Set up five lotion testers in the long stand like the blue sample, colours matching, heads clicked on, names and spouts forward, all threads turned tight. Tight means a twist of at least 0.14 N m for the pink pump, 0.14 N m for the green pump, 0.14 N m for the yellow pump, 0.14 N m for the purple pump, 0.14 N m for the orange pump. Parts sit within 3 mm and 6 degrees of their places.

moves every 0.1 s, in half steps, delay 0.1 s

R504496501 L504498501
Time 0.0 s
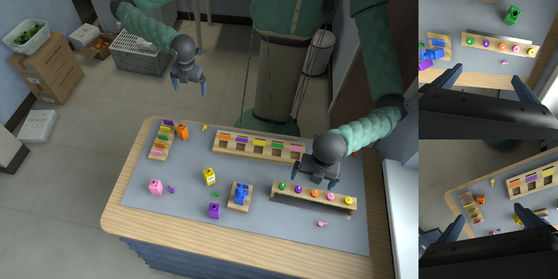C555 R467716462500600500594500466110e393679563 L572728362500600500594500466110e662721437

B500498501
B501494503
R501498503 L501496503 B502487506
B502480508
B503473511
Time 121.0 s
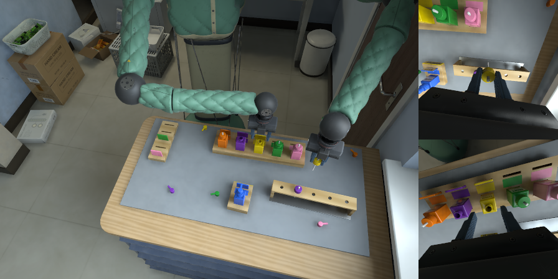C555 R538755430500600499597500477054e413689448 L585739388500600500592500461027e646632488

R453450493502512501482 L496496505500498500500
R430474489503518499500 L488494510500490500500
R409488485500522500500 L478490519500478500500
R389494482500526500500e412510518 L464484533500460500500
R383492482500530500500 L451478546500444500500
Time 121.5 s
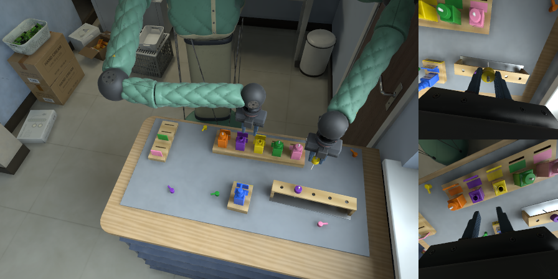C555 R523743426500600500593500464036e398683447 L583738390500600500595500469027e646632488

R379494480500532500500 L438476558500428500500e492486493
R384492480500530500500 L431472566500418500500e489484489
R388494479500528500500 L427472569500412500500e488490487
R390494480500528500500 L425472568502410501500e490490488
R392496481501528503500 L426476566501412503500e482488480
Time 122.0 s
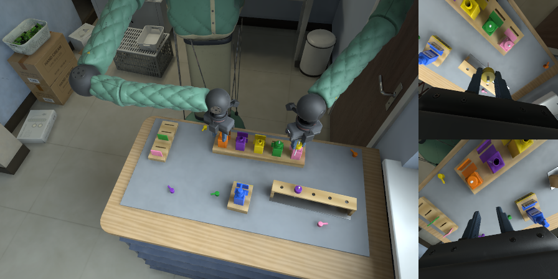C555 R492742420501600500580499440036e370683455 L567732404501600499594500534027e647627490

R390496480501528503500 L426476566500412500500e484488481
R392494481500528500500 L429476565500416500500e479488477
R386492481500530500500 L431484566502418501500e478492474
R377492480500532500500 L435496559502424501500e473500469
R372494478500532500500 L447522551500434500500e478526468
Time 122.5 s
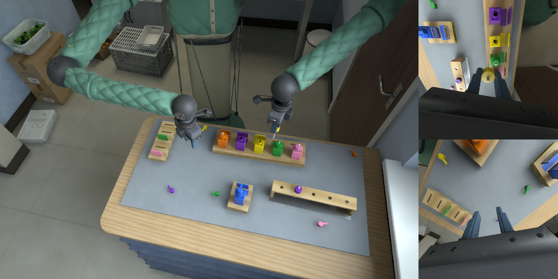C555 R463741415500600500561500421036e348681466 L548727421500600500542500591027e644623488

R375494479500530500500 L461546537500452500500e487556472
R378492478500532500500 L476562523500470500500
R377492475499532502500 L489562513500486500500
R378494478499532502500 L495548507499494502500
R374494478500532500500 L499530504
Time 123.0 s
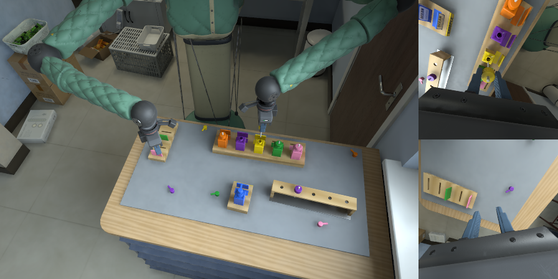C555 R430740408500600500536500407036e327677482 L538739429501600500505500600027e641632482

R373492480500532500500 L500512504
R375492481500532500500
R375492479500532500500
R376494477500532500500
R388494479499530502500
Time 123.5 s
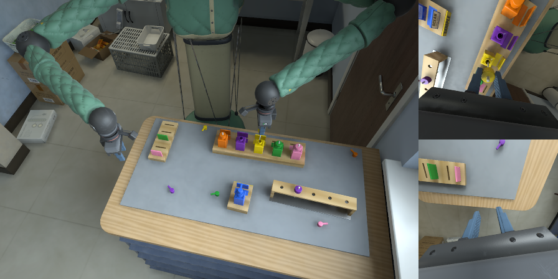C555 R396738402500600501506500400036e313673497 L538744430500600500503500600027e641635482

R396494480499528502500e484490520
R422498486499520502500e492492510
R440510490499516502500e499502502
R455540494500512500500e505516498
R467564496498508499500 L501498503
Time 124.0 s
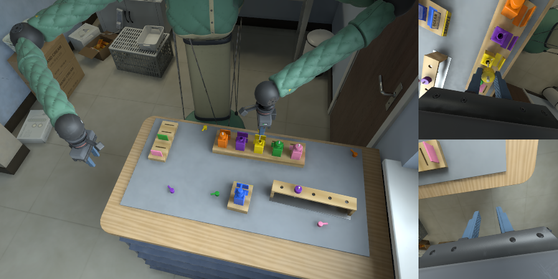C555 R373738397500600500485500401036e307671505 L538744430500600500503500600027e641635482

R484570498
R494566500499502502500
R499546502
R501528503
R503510503
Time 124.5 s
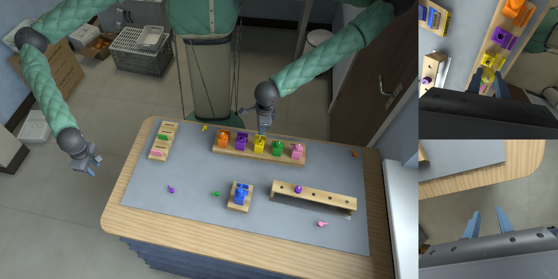C555 R367755395500600500480500402036e307676506 L538744430500600500503500600027e641635482

hold
hold
hold
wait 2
R504496501 L504498501
R506496502 L506500502
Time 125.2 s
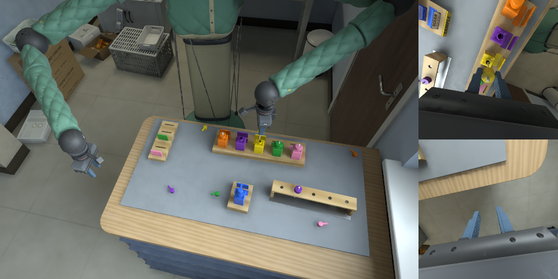C555 R367758396500600500480500402036e308677506 L538744430500600500503500600027e641635482

hold
hold
L502500501
L502512501
L502528501e484514481
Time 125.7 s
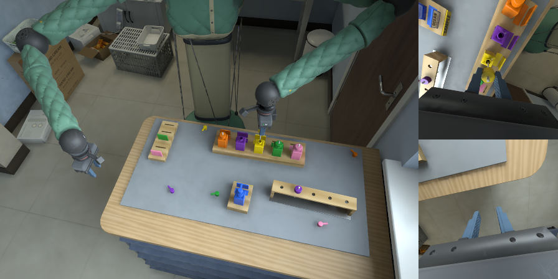C555 R367758396500600500480500402036e308677506 L538744429500600500503500600027e641635482

L503550503e481530478
R502496501e512506485 L501562503e489560485
Re509504486 L501558503e490562488
L503550503
L501530503
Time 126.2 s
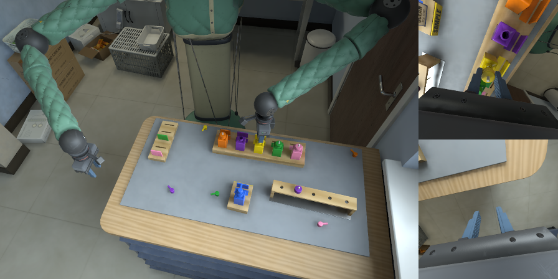C555 R367758396500600500480500402036e308677506 L539759429500600500503500600027e640644480

L501518503
L501512503
L501510503500506500500
L501510503500536500500
L503508503500572500500e483496483
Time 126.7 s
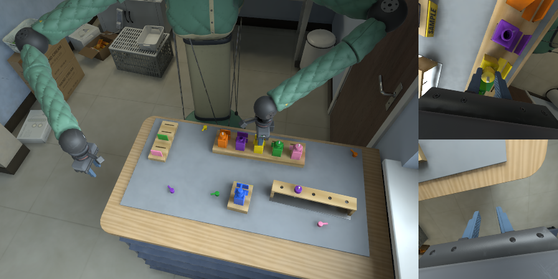C555 R367757396500600500480500402036e308676505 L538762429499600500508500600027e639648479

L504504501500596500500e480486480
L504500501500606500500
Re509506486 L503500503498612499500e483488483
L503500503498612499500
L504500501500614500500e483486483
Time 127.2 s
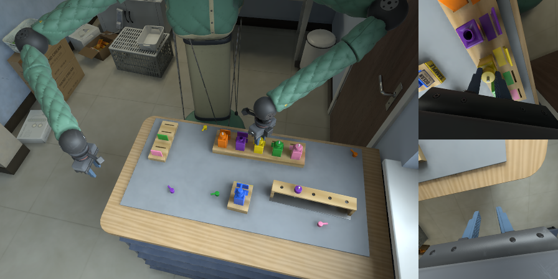C555 R367758396500600500480500402036e308676505 L538763430500600500584500554027e637644477

L504500501500612500500
L504500501500614500500e481486482
L504500501498610499500e481482482
L504500501498610499500
L504500501500614500500e479486482
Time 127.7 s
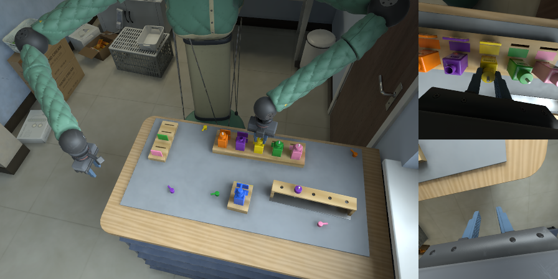C555 R367758396500600500480500402036e308676505 L539764430500600500594500465027e635639475

L504500501500612500500
L504500501498612499500e477484481
L504498501498610499500
L504498501501612498500
L504498501500614500500e480488484
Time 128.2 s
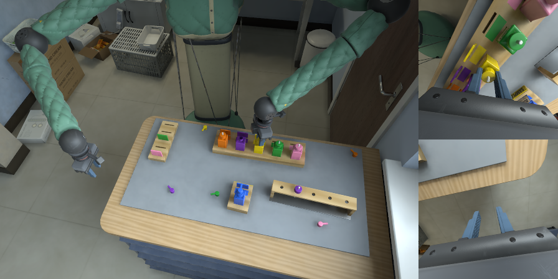C555 R367758396500600500480500402036e308676505 L539764429500600500507500400027e633634473

L502498501498612499500
L502498501498612499500e474486479
L502498501500614500500
L502498501500612500500e480490484
L501498503498612499500
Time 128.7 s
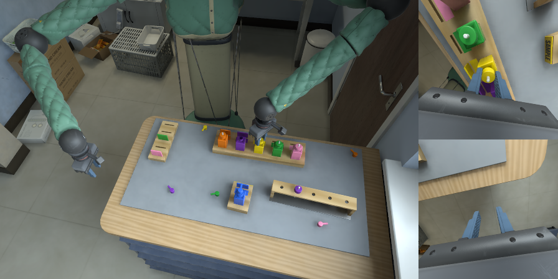C555 R367758395500600500480500402036e308676505 L539764429500600501418500443027e629630471

L501498503498612499500e478488483
L502498501500610500500
L502498501500610500500e498514495
L503498503498606499500e504526500
L503498503498594499500e518544509
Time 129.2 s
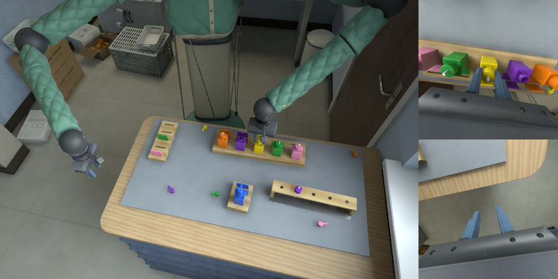C555 R367758395500600500480500402036e308676505 L538764429500600501405500531027e628628470

L503498503500576500500e523560513
L503498503500544500500e514548507
L504498501
hold
hold
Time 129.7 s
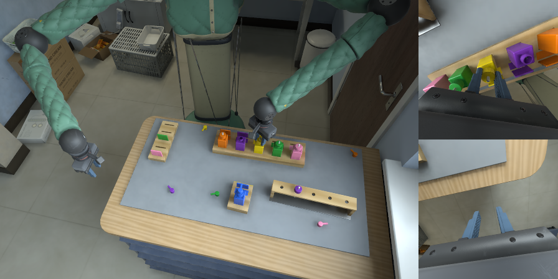C555 R367758396500600500480500402036e308676505 L539764429500600500435500576027e633637474

L502498501500500500510
hold
hold
L501498503498500499500
L500498504498496499500e494512493
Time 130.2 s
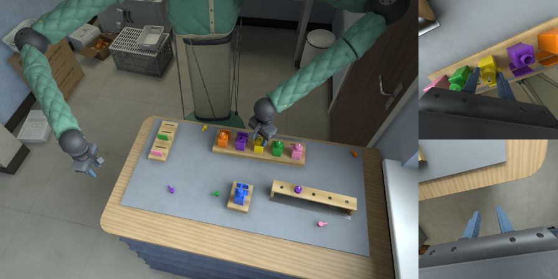C555 R367758395500600500480500402036e308676505 L539764429500600500435500576037e633637474

L501498503500466500500e509540505
L503498503500430500500
L503498503500404500500
L503498503500394500500
L501498503500388500500
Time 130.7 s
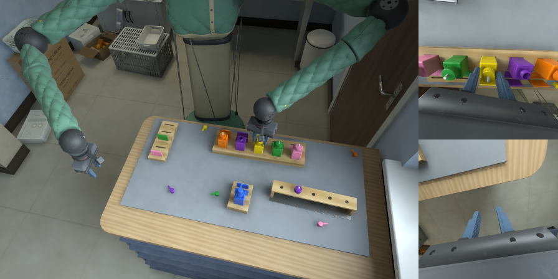C555 R367758396500600500480500402036e308676505 L539764429500600500405500532037e637643476

L501498503500386500500e500526500
L501498503500384500500
L501498503500386500500e495520496
L501496503498388499500
L501498503500386500500e495518496
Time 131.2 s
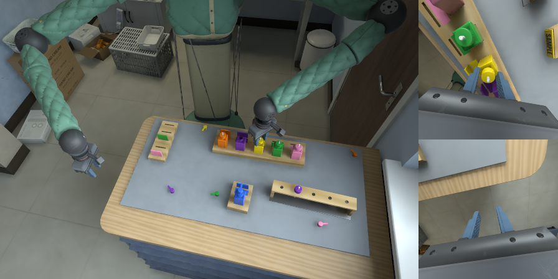C555 R367758396500600500480500402036e308676505 L539764429500600500424500434037e639649479

L501498503500384500500
L502498501500386500500
L503500503500388500500e496524499
L501498503500388500500
L502496501500386500500e496522499
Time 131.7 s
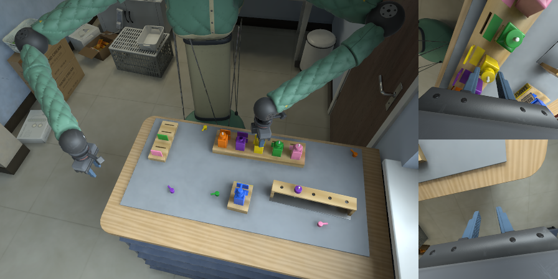C555 R367758396500600500480500402036e308676505 L539764429500600500520500402037e641653481

L503498503500386500500
L501498503498386499500e496522499
L501498503500386500500
L501498503500386500500e496520499
L501498503500388500500
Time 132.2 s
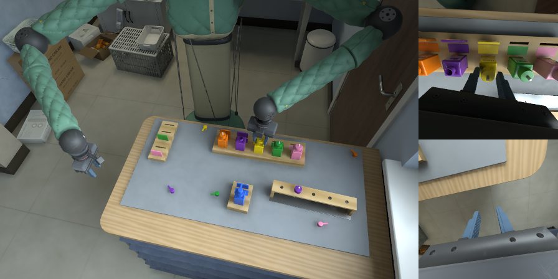C555 R367758396500600500480500402036e308676505 L539764429500600500595500469037e642659483

L499498502500388500500e493518495
L501498503500384500500
L501498503498386499500
L503498503498388499500e497522501
L503498503499386502500
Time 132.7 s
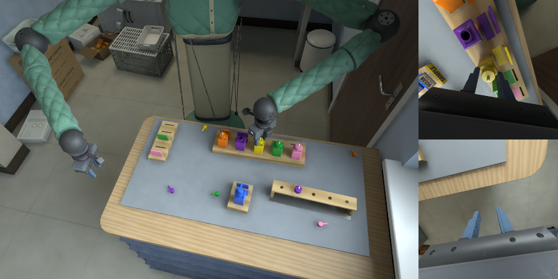C555 R367758395500600500480500402036e308676505 L539764429500600500574500567037e643663485

L502496501499388502500e494516498
L501498503500404500500
L500498500500424500486
L501498503500454500500
L501498503500482500500
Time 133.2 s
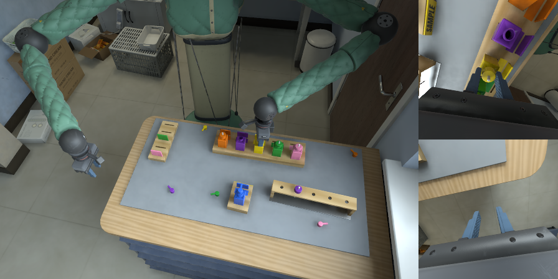C555 R367758396500600500480500402036e308676505 L539764429500600500499500600027e644667487

L501498503498496499493
L502498501498504499500
L502498501500536500500
L502498501500574500500e489486483
L501498503500600500500
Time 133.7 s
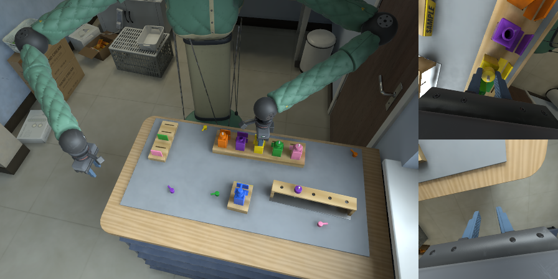C555 R367758396500600500480500402036e308676505 L539764429500600500512500599027e644668487

L501498503500612500500
L501498503500616500500e487486482
L503498503500614500500
L503498503500616500500e487484482
L503498503500614500500
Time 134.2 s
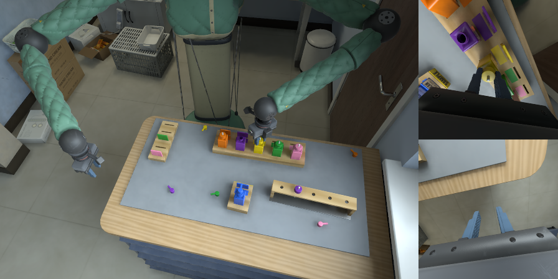C555 R367758395500600500480500402036e308676505 L539764429500600500591500542027e643663485

L502498501501616498500e486484480
L502498501501616498500e486482480
L502498501498616499500
L503498503498616499500e485482482
L503498503499614497500
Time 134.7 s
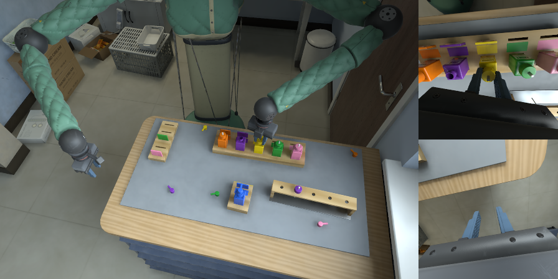C555 R367758395500600500480500402036e308676505 L539764429499600500581501441027e642658483

L504498501501616498500e484480479
L504498501500614500500
L504498501498616499500e487486484
L503498503498616499500
L502498501498616499500e484484481
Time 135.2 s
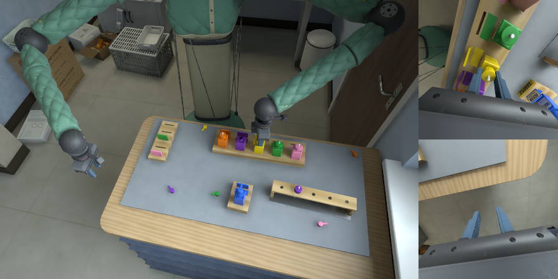C555 R367758395500600500480500402036e308676505 L539764429499600500487500401027e641653481

L502498501498614499500
L502500501498614499500e482486480
L501500503500614500500
Re511510487 L501498503501614498500e482484480
L504498501500614500500
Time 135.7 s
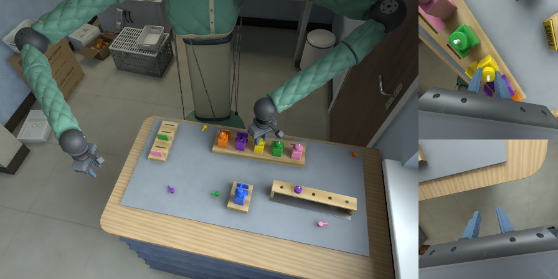C555 R367758396500600500480500402036e308676505 L539764429500600500407500463027e639648479

L504500501500614500500e484484481
L503500503498614499500
L503498503498602499500e481486482
L504498501500580500500
L504498501501552498500
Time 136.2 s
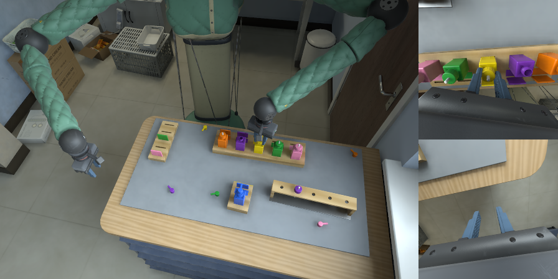C555 R367758396500600500480500402036e308677506 L539764429499600500418500557027e637643477

hold
hold
L504498501498500499510
hold
hold
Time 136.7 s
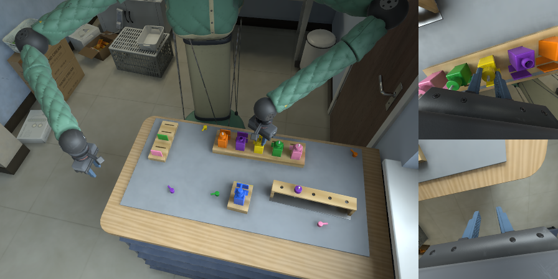C555 R367758396500600500480500402036e308677506 L539764429499600500428500569028e636642476

L501498503
L501498503500498500500
L501498503500470500500
L501498503500434500500e494512493
L501498503500408500500
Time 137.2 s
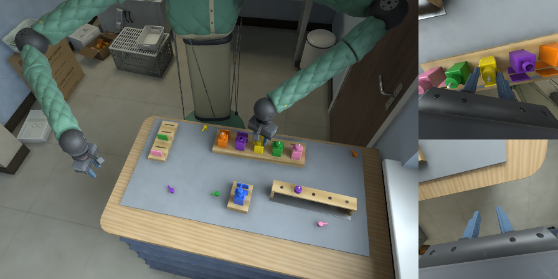C555 R367758395500600500480500402036e308677506 L539764429500600500418500557037e637643476

L501498503500394500500e497520497
L501498503500390500500
L501496503500390500500e497518497
L501498503500388500500
L501498503500390500500
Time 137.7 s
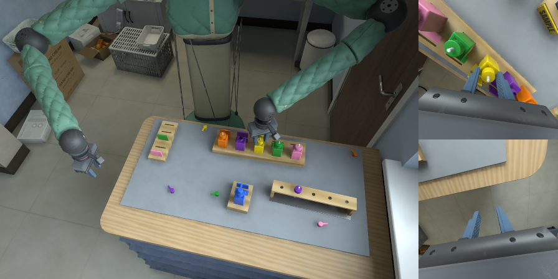C555 R367758396500600500480500402036e308677506 L539764429500600500407500463037e638647478

L503498503500390500500e496526499
L503498503500388500500
L501498503500386500500e498522499
L502498501500390500500
L502498501498390499500e495518496
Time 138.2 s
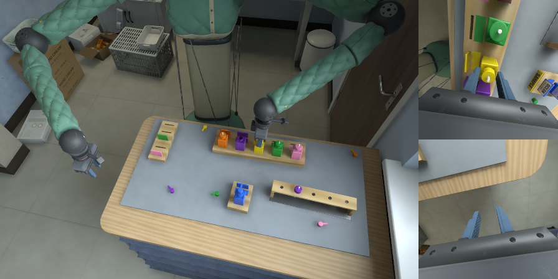C555 R367758396500600500480500402036e308676506 L539764429500600500484500401037e640652480

L501500503500390500500
L501498503500390500500e498520499
L501498503500388500500
L501496503500386500500e496520499
L503498503500388500500
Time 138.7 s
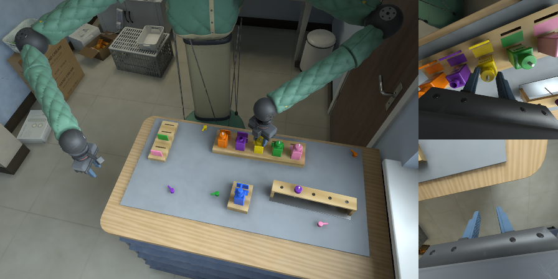C555 R367758395500600500480500402036e308676506 L539764429500600500576500435037e641657482

L502498501498388499500e496522499
L501500503500388500500
L499498502499386502500e496518499
L501498503500386500500
L501498503500390500500
